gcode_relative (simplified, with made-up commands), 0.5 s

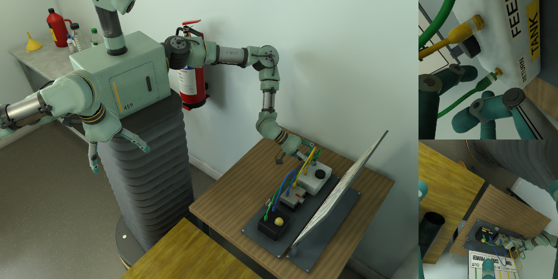R 338 -185 1278, -15 22 -96, -20 95 25, 142, tips 0 -82 147, 71 41 147, -71 41 147. L 535 508 886, 77 38 -50, -44 -25 -86, 34, tips 0 -29 102, 20 -11 147, -20 -12 146. Base. Camera 1003 -361 1890, -58 43 -69, 63 78 -4

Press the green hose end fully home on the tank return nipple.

T2 G91 G1 X-0.5 Y-0.1 Z9.0 A1.0 B0.8 C-0.6 S34.2
